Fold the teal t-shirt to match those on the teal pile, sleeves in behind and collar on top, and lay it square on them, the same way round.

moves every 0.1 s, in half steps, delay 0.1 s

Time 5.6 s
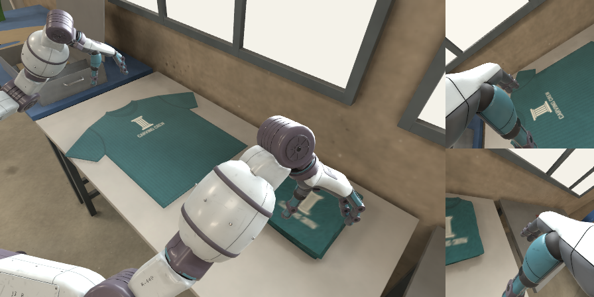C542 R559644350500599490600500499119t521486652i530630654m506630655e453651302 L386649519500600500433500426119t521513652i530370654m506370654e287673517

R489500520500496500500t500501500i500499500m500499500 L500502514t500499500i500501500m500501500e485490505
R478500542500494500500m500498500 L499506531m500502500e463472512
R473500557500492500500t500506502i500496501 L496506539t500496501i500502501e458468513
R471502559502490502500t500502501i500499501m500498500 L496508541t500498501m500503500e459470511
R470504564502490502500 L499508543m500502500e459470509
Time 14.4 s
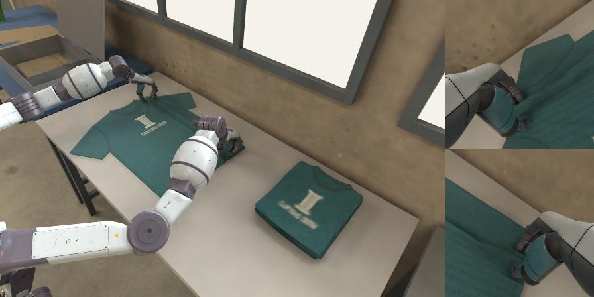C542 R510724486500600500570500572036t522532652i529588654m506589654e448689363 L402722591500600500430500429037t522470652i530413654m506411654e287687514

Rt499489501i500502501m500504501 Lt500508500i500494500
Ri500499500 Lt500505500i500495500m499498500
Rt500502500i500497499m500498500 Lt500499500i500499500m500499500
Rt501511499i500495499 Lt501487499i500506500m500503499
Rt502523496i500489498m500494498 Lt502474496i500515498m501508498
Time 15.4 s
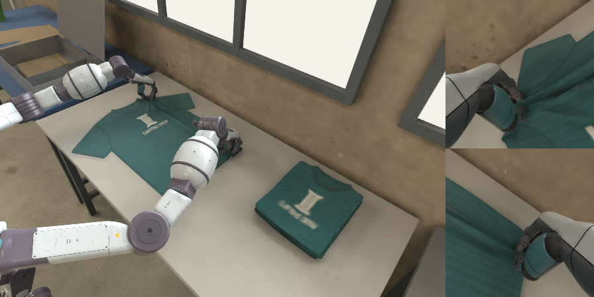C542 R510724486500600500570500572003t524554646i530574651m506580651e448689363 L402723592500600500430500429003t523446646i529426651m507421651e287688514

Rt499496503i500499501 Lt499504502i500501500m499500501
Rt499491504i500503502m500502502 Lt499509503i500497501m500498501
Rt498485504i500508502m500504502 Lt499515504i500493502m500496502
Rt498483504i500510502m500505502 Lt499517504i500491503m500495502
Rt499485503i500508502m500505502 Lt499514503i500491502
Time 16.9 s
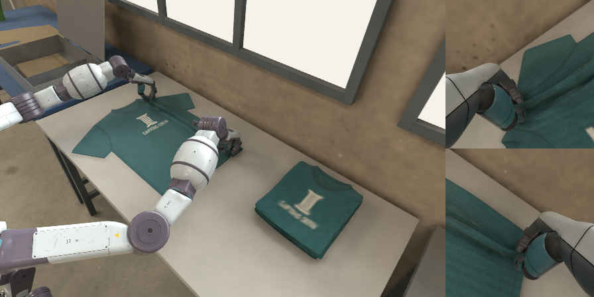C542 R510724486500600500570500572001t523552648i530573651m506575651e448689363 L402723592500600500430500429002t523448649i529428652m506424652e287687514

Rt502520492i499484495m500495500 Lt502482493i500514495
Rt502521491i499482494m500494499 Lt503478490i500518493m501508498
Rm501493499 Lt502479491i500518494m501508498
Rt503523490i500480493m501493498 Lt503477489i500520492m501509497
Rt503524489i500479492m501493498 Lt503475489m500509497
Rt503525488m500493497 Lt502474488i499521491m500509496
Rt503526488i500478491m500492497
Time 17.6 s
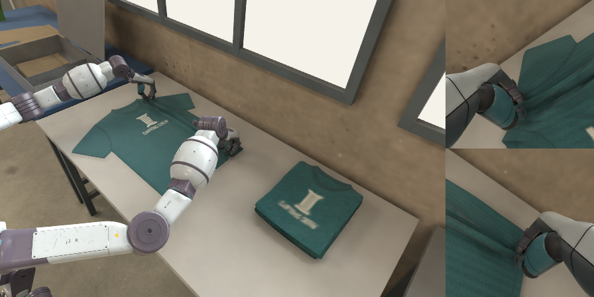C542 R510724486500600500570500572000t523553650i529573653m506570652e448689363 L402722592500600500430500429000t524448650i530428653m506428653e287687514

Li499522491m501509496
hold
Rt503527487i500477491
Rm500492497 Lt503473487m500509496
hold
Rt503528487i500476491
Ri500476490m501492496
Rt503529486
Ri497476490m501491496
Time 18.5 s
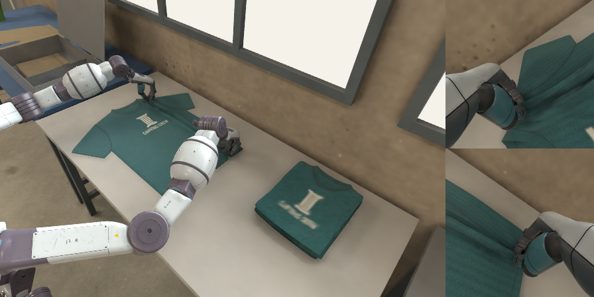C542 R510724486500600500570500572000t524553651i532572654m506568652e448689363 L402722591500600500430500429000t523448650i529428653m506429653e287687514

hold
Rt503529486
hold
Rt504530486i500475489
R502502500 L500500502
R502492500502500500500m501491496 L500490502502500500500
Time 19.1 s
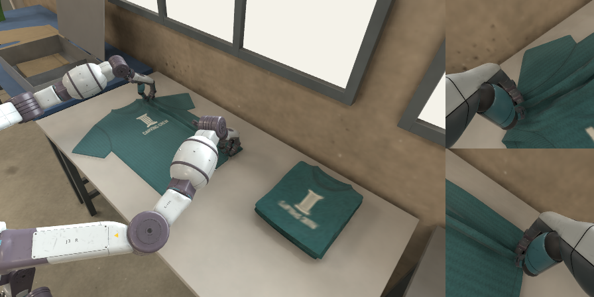C542 R510724486500600500570500572000t522553651i528572654m506568653e448689363 L402722591500600500430500429000t523448650i529428653m506429653e287687514

R502480500504500497500t505530485 L500480502504500497500
R502468500 L500468502504498497500
R502460502503500495500 L500460502503500495500e493482507
R502456502505500495500 L502456502505500495500
R502454500505500495500 L500456502505500495500
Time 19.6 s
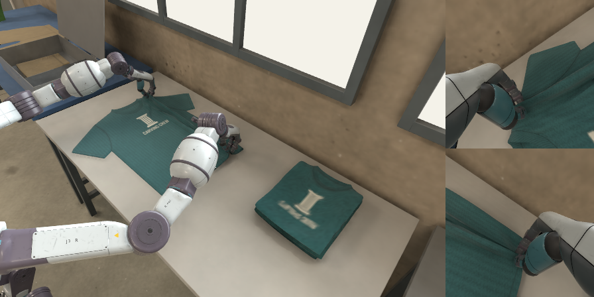C542 R511718486502600502570497572000t521553651i526572654m506568653e449687362 L403716592502600503430504429000t523448650i529428654m506429653e286685515

R504450499505500495500 L502452502505500495500
R502448502505500495500 L501448504505500495500m501509496
R502446502505500495500 L501446504505500495500
R502446502505500493500 L500446502505500493500
R502444502507500493500 L502446502505500493500
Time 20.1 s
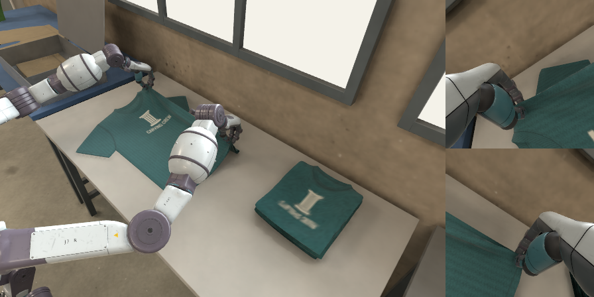C542 R511704487507599507569490571000t521553651i526572654m506568653e451683361 L403703593507599508430510429000t523448650i529428654m506429653e284682516

R502446502507500495500 L500444502507500495500
R504448499505500495500e502488500 L500444502507500495500e493478505
R504448499505500495500 L502448502505500495500e495476505
R502450502505500495500 L503452504505500495500
R502454502505500495500 L501456504505500495500
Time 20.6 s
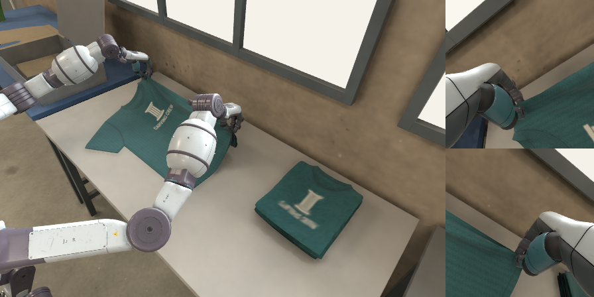C542 R512690488512598513569482571000t521553651i526572654m506568653e452679360 L404688594512598513431518430000t523448650i529427654m506429653e283677517

R502460500505500495500 L501458504505500495500
R502464500503500495500 L500464502503500495500
R502468500503500495500 L500468502503500495500
R502474502 L500476502
R502488500502500498500 L500486502
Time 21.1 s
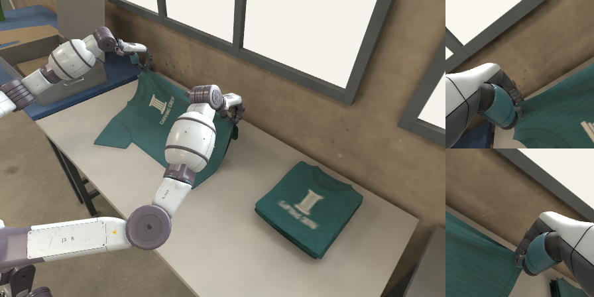C542 R513679488516597517568476570000t521553651i526572654m506568653e452675360 L404678594517597517432524431000t523448650i529427654m506429653e282674518

R500496500 L500496500502500500500
hold
hold
hold
L500498500
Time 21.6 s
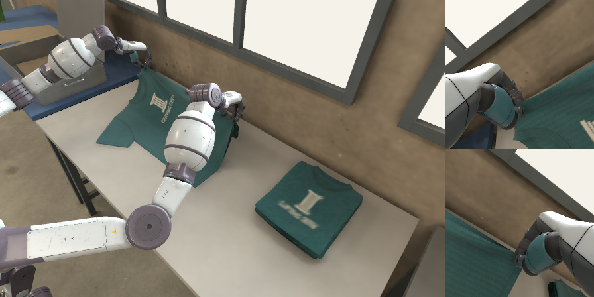C542 R513677488517597518567475570000t521553651i526572654m506568653e452674359 L404676595517597518432525431000t523448650i529427654m506429653e282673518

hold
R500500498 L498498498
hold
hold
hold
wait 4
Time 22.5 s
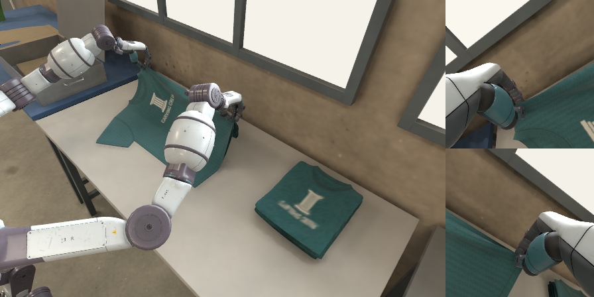C542 R513677488517597518567475570000t521553651i526572654m506568653e452674359 L404676594517597518432525431000t523448650i529427654m506429653e282673518

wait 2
R502488502502500500500 L502488502502500498500
R502476502504500497500 L503474504
R502466502503500495500 L503464504503500495500
R505462503503500495500 L503462504505500495500
R505458505505500495500 L505462505505500495500
R505458505505500495500 L505460505505500495500
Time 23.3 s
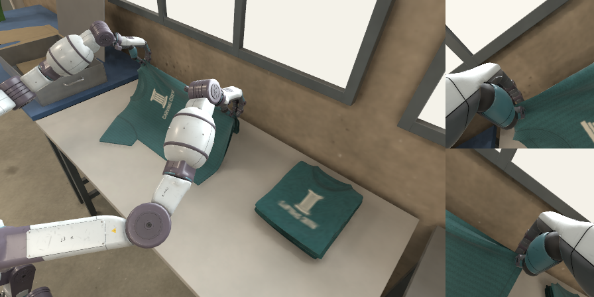C542 R514671489519596520567472569000t521553651i526572654m506568653e453672360 L405669595520596520433529431000t523448650i529427654m506429653e283671518

R507458505505500495500 L507456505505500495500e502478502
R507452505507500495500 L507452507505500495500
R507448507507502493500 L508448509507500495500
R508446509507502493500 L508446509507500493500
R508444511507500493500 L509444509507500493500i500523490
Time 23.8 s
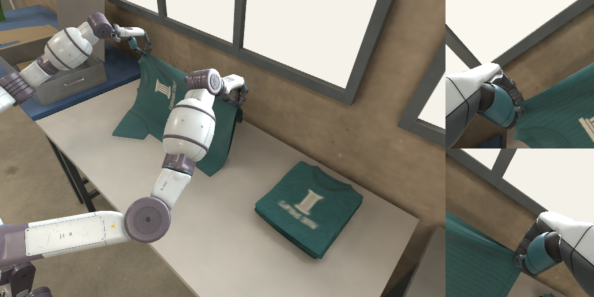C542 R516659490524594525566465567000t521553651i526572654m506568653e453667362 L407657597524594525434535433000t523447650i529427654m506429653e285666518

R510442511507500493500e496480515 L510446511507500493500
R512444510507500493500e495482519 L510442511509500492500
R512442510507500493500 L510442513509498492500
R512440512509500491500 L512440512509498492500
R512440512509500491500 L514440512509500492500m500510496
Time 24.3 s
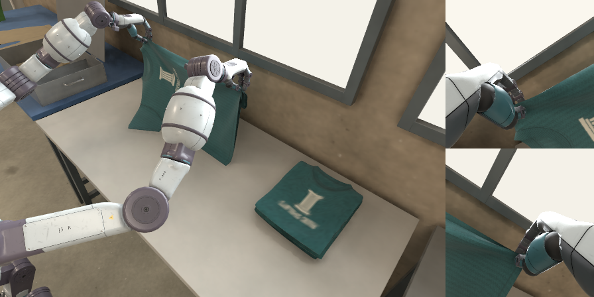C542 R519644494530590531563457565000t521553651i526572654m506568653e452661366 L410642600530590531437543435000t524447650i531428654m507429653e289659518

R512440512507500493500e497458509 L512440514507500493500
R514440514507500493500e497450507 L513440516507500493500
R514440514507500493500 L514442514507500493500t502473487
R515442516507500493500 L515442516507500493500
R515444518507500493500 L517446518507500495500
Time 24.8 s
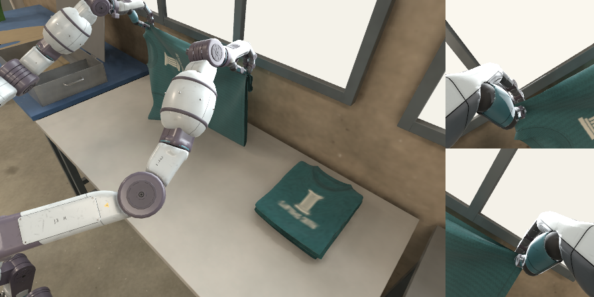C542 R523627498535586536560449562000t521553651i526572654m506568653e450651370 L414626604536586536440551438000t524447650i531428654m506429653e295651515

R517446518507500493500 L517446518507500495500
R517448516507500495500 L517448516507498495500
R515450516507500495500 L515448516507498493500
R515450516507500493500e488456514 L515452516507500493500
R515456516505502493500 L515456518507500495500e525456480
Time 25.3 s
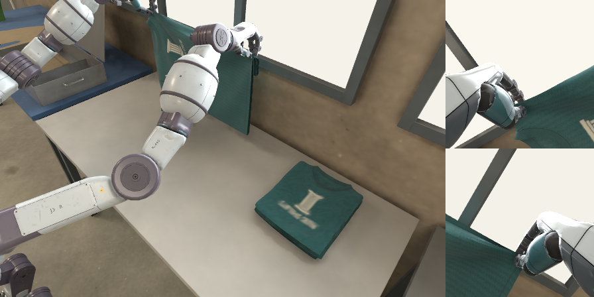C542 R528613503539582541557443559000t521553651i526572654m506568653e447642377 L418611609540582541443557441000t524447650i532427654m506429653e304640511

R516458514505502493500 L517458516507500495500
R514460514505500495500 L514458514505498495500
R514466514505500495500 L514468514505498495500
R514466512 L514466514
R512472512503500495500 L512472512504500497500
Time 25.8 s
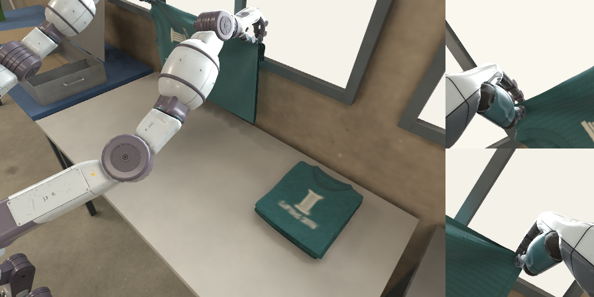C542 R532602507543579545555438556000t521553651i526572654m506568653e442631383 L423601613544578544445562444000t524447650i532427654m506429653e313627504

R509474509503500495500 L511476506504500497500e549424439
R505484505 L505486503e535446452
Le517476477
hold
hold
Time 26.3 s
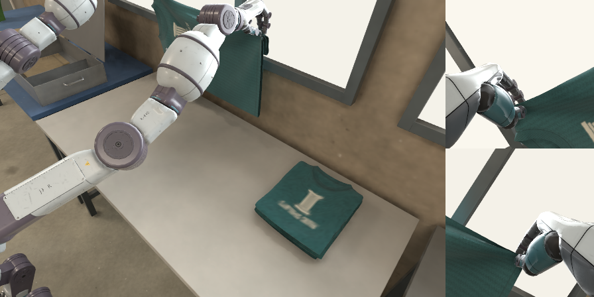C542 R534597509544577546553436555000t521553651i526572654m506568653e438627388 L425596615545577546446564445000t524447650i532427654m506429653e322613493

R500500500
L500498500502500500500
L500498498
R500498498 Le500498502
R502498498
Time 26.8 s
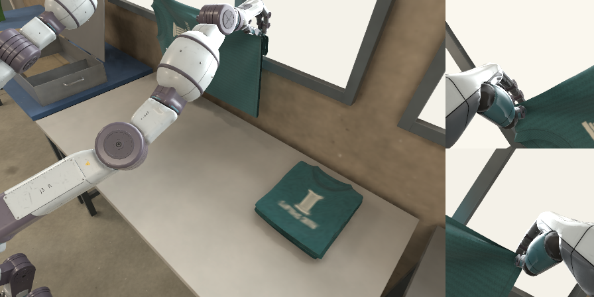C542 R534597509545577546553436555000t521553651i526572654m506568653e438627387 L425596615545576546446565446000t524447650i532427654m506429653e322612492

hold
hold
hold
hold
hold
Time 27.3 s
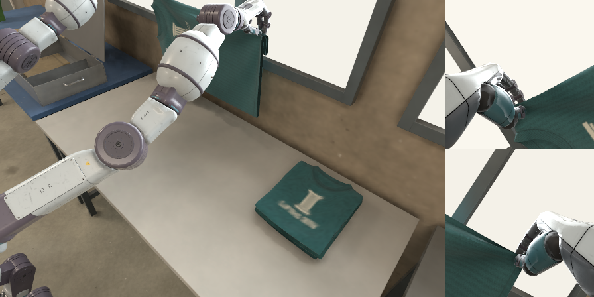C542 R534597509545577546553436555000t521553651i526572654m506568653e438627388 L425596615545576546447565446000t524447650i532427654m506429653e322612492

R500500500
hold
hold
hold
R500500500 L498500502e489518520
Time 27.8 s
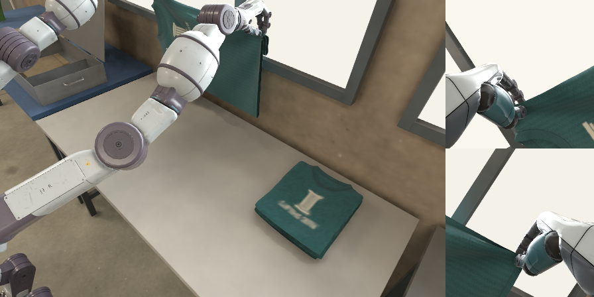C542 R534597509545577546553436555000t521553651i526572654m506568653e438627388 L425596615545576547447565446000t524447650i532427654m506429653e323611491

R498510498 L498508502e473546545
R495524497 L494520503498500500500e459568557
R497532496498500502500 L495532495496500503500
R497524494 L495530493
R491528491498500502500 L490530489
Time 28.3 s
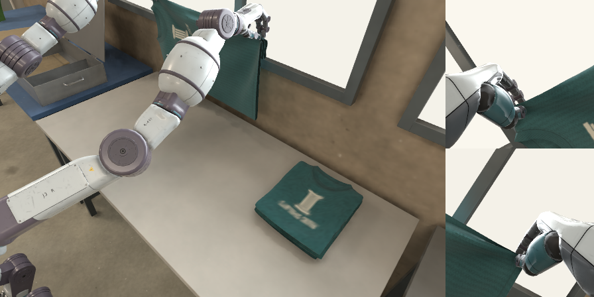C542 R534601508545577546554436555000t521553651i526572654m506568653e441630385 L424599615544577546446564445000t524447650i532427654m506429653e316623501

R492524485498500502500 L490526487498502502500
R487524484498500502500 L488524486
R485524480498500502500 L485522482496500503500
R480522477498500502500 L476524479
R476522476496500503500 L474522476
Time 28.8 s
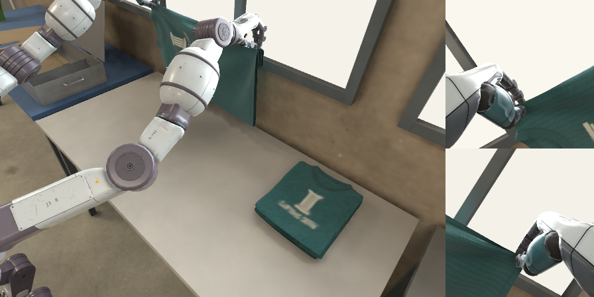C542 R530608505544578544555438556000t521553651i526572654m506568653e446637378 L421607612543578545445562444000t524447650i532427654m506429653e306635509

R473522472496500503500 L472524474496502503500
R473522470 L471524470
R473526470499498504500 L473524468496500503500e451528520
R473526470497498505500 L471526470496500503500
R473528470497500505500e513528468 L471528472496500503500
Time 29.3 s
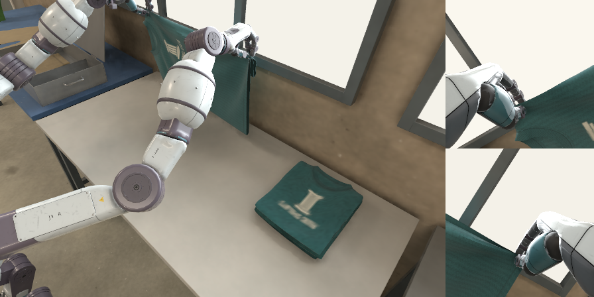C542 R523614498542580543556440557000t521553651i526572654m506568653e451644366 L414613605541580544444560443000t524447650i532427654m506429653e293646516

R473530472497500505500 L472532474494502503500
R473534472497500505500 L474534474
R475534470496500503500 L473534472496500503500
R473534470496500503500 L473534470497500505500
R473534470497500505500 L471534470495500505500
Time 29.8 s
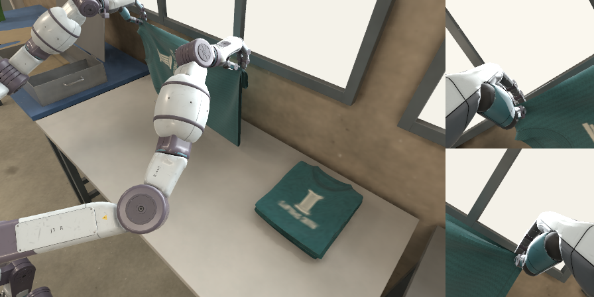C542 R516623490540582541557443558000t521553651i526572654m506568653e454652356 L407621597540582542443558441000t524447650i532427654m506429653e281654519

R471536470495500505500 L469538471
R473540470 L471540470496502503500e452524506
R471538468497498505500 L471540470495502505500
R471540468497498505500 L469540469495500505500
R470538466497500505500 L470540466494500503500
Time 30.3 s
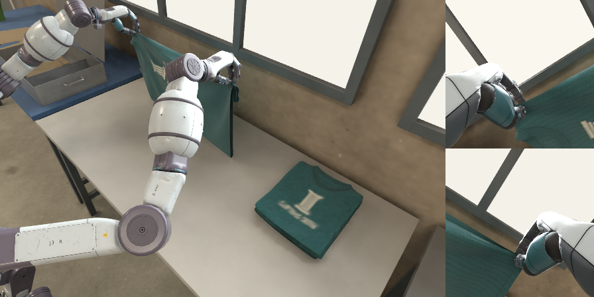C542 R508633482538584539559446560000t521553651i526572654m506568653e456658346 L399631589538584539441555440000t524447650i532427654m506429653e269661521

R471540468495500505500 L469542469496500503500
R471540468 L469542469497500505500
R470542466496500503500 L469542469495500505500
R470544464497500505500 L468542467e457516499
R470542466495500505500 L468542467496502503500e453514497
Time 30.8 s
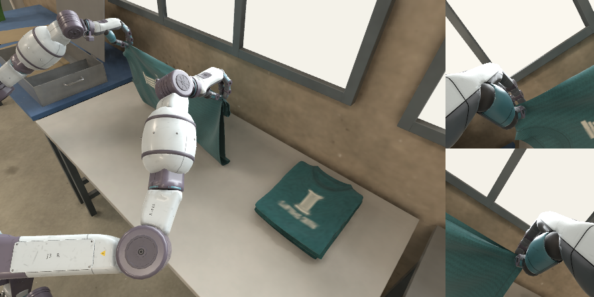C542 R499644474536586537560449562000t521553651i526572654m506568653e457663335 L390642580535586537440551438000t524447650i532427654m506429653e258668521

R468542467 L466544467495502505500
R468542467496500503500 L467544469495500505500
R468546467497500505500 L468544467
R468544467495500505500 L468544467496500503500
R468544467495500505500 L468544467495500505500
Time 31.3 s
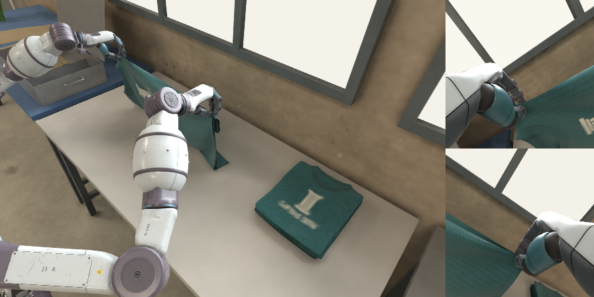C542 R491655465534588534561452563000t521553651i526572654m506568653e456667324 L381654571533588535439548437000t524447650i532427654m506429653e246673520

R468544467497500505500 L467544469495500505500
R470544466497500505500 L468544467e454508491
R471544468 L468544467496500503500
R469544469496500503500 L469544469495500505500
R468544467495500505500 L469544469
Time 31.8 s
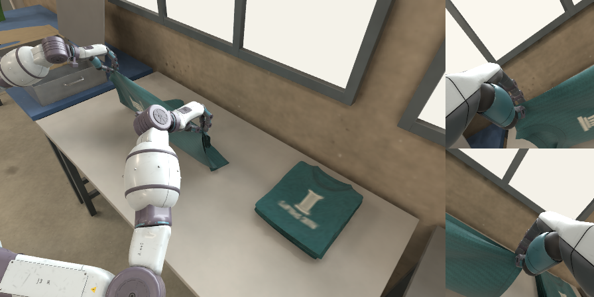C542 R482667456531589532563455564000t521553651i526572654m506568653e455671313 L373666562531589533438545436000t524447650i532427654m506429653e234676517

R470544466495500505500 L469544469496500503500
R471542468 L469542469496500503500
R471542468496500503500 L469542469495502505500
R471542468497500505500 L469542469
R471542468497500505500 L471540470496500503500e464496488
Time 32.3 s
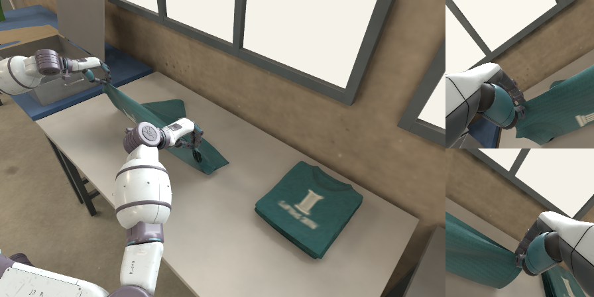C542 R474679447529591529564459565000t521553651i526572654m506568653e453673303 L364678554528591530436541435000t524447650i532427654m506429653e223679514

R471540470496500503500 L471542470497500505500
R471538470496500503500 L471538470497500505500
R471540470495500505500 L471540470496500503500
R473538470 L471538470496500503500
R473538472496500503500 L471538472496500503500
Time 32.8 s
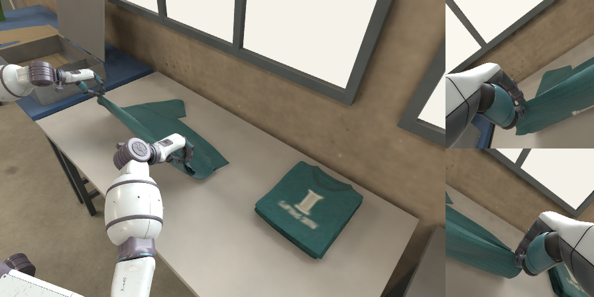C542 R466690439526593527565463566000t521553651i526572654m506568653e450674294 L356688545526593527435538434000t524447650i532427654m506429653e213679510

R473536472496500503500 L473536472496500503500
R473536472496500503500 L474536474497500505500
R474536474496500503500 L474534474
R476536474497500505500 L474534474496500503500
R476532474 L476532474496500503500
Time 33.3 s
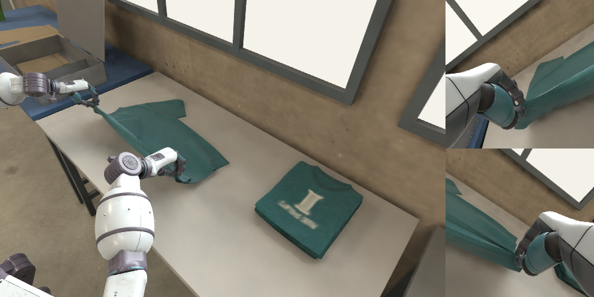C542 R458700431524594524566466567000t521553651i526572654m506568653e447674287 L349698538524594525435535433000t524447650i532427654m506429653e204679506

R476530474498500502500 L476532476496500503500
R478530475496500503500 L478530475
R478530477 L478530477496500503500
R480528477496500503500 L476528479
R478526477 L478528479498500502500
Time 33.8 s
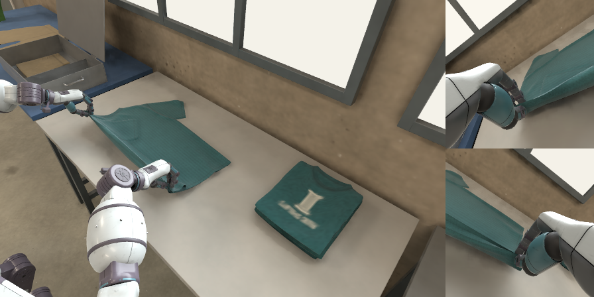C542 R452708425522595523566468568000t521553651i526572654m506568653e445674280 L343707531522595523434532432000t524447650i532427654m506429653e197678503

R478526479498500502500e493490483 L478524479498500502500e480484489
R481526481498500502500 L480524479497500505500
R483522480496500503500 L481522481497500505500
R483524480495500505500 L483522482496500503500
R483520482 L483520482496500503500
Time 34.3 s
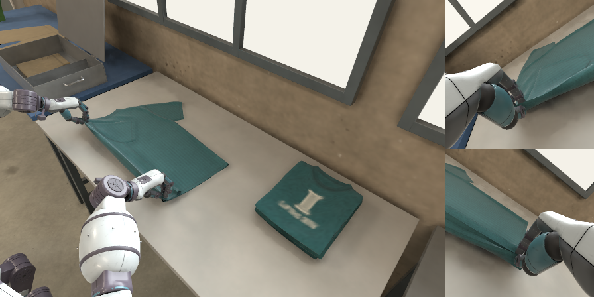C542 R446715419520596521567471568000t521553651i526572654m506568653e443672276 L337714526520596521433529431000t524447650i532427654m506429653e192675500

R483518482496500503500 L483520482496500503500
R485518484496500503500 L483518484496500503500
R488516486497500505500 L486516486496500503500
R492510491 L492510491
hold
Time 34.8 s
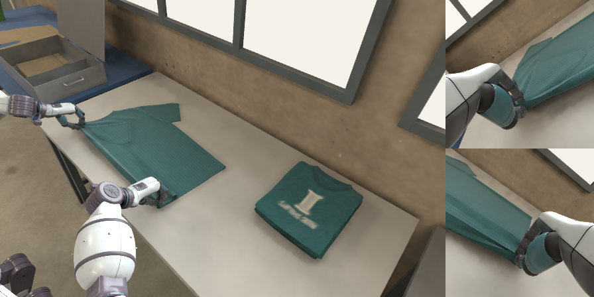C542 R442720414517597518568475569000t521553651i526572654m506568653e441672273 L333719521518597518433526431000t524447650i532428654m506429653e188673498

hold
hold
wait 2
R500502502
hold
hold
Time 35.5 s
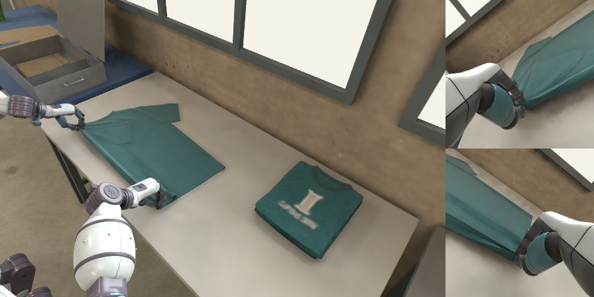C542 R442721414517597518568476569000t521553651i526572654m506568653e441672273 L332719521518597518433525430000t524447650i532428654m506429653e188673498

hold
Lt502474488i498522491
Rt504524489i503478491m500492496 Lt501476489i498521491m500509496
Rt502509497i503488496m500498499 Lt501477490i497521492
R498498498t500492502i503499500m500504501 L498500498t500482493i497517494m500507497
Rt499489502i501501500m500506501 Lt499495499i498508498m501502499
Rt499488502m500506502 Lt498507502i500501500m501498501
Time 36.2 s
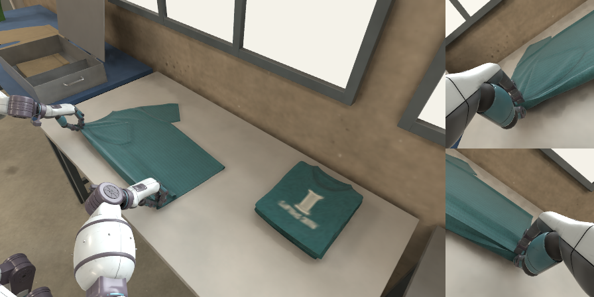C542 R441721414517597518568476569000t522550652i529572655m506570654e441672273 L332719521518597518433525430000t523448651i529428654m505429653e188673498

Ri501502500m500503501 Lt498510503i500499500
Rt500498500i500501500 Lt498510503m500498501
Ri500501500 Lt499507501
Rt500499500i500503500m500502500 Li500497500m500497500
Rt500499500
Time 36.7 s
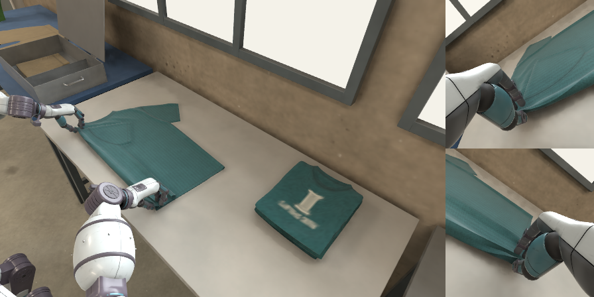C542 R441720414517597518568476569012t521541653i530573655m506574655e441672273 L332719521518597518433525430012t521459654i530426655m506426655e188673497

Ri500502500
hold
Rt500497500i500502500m500503500 Lt500502500i500498500m500497500
R500500498 L500498498
Rt500498500i500502500
hold
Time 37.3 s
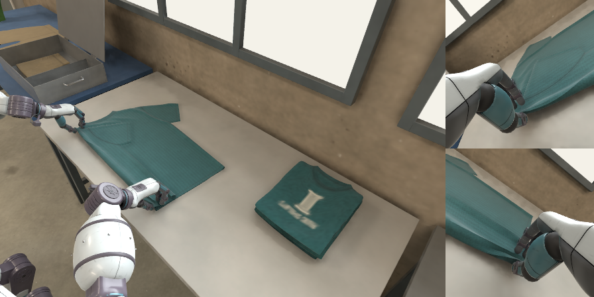C542 R441720414517597518568476569019t521538653i530577655m506578655e441672273 L332719520518597518433525430019t521462653i530423655m506422654e188673497

Rt500497500i500503500m500502500 Lt500503500i500497500m500498500
R498498500 L498500500
Rt500498500
hold
Rt500498500i500503500m500503500 Lt501503500i500497500m500497500
hold
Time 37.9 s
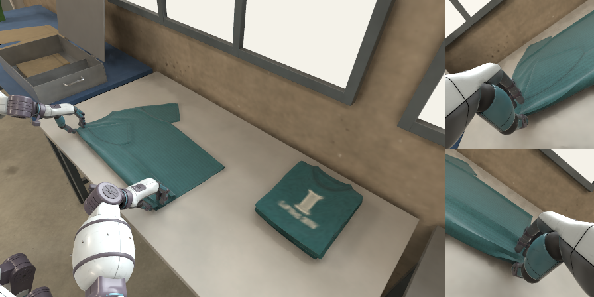C542 R441720414517597518568476569025t521535653i530581655m506580655e441672273 L332719520518597518433525430025t521465653i530420655m506420654e188672497

hold
Ri499500500
R500500498t501497500i500502500m500503500 Lt500503500i500497500m500497500
L500500498t500502500
Li500498500
Rm500500499
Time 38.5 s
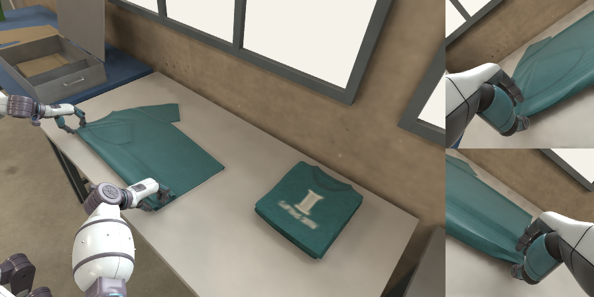C542 R441720414517597518568476569033t521532653i530584655m506585655e441671272 L332719520518597518433525430033t521469653i530415655m506415654e188672497

Rt500497500i500503500m500503500 Lt500503500i500498500m500497500
L498498500
Li500498500m500498500
Rm500500499 Lt500501500
R498498498t500497500i500503500m500502500 Lt500503500i500497500m500498500
hold
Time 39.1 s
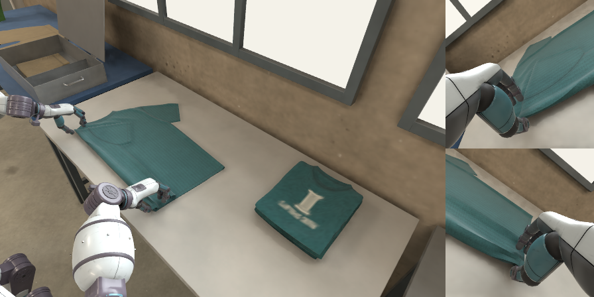C542 R441720414517597518568476569039t521528653i530588655m506588655e441671272 L331718520518597518433525430039t521472653i530412655m506412655e187672497

hold
hold
Rt500497500i500503500m500503500 L500500498t500503500i500497500m500497500
hold
hold
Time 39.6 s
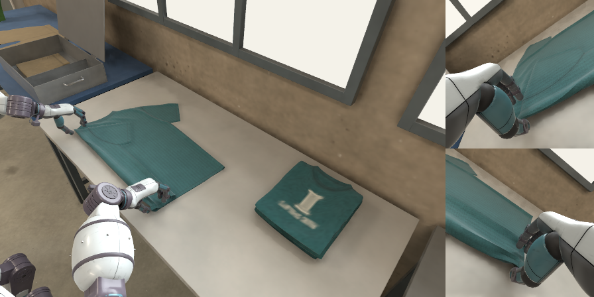C542 R441720413517597518568476569046t521525653i530592655m506591655e441671272 L331718520518597518433525430046t521475653i530408655m506408655e187672497

hold
R500496500 L500494500
R500490500 L500488500
R500480500 L500482500
R500474500 L500476500
R500466498 L500466500
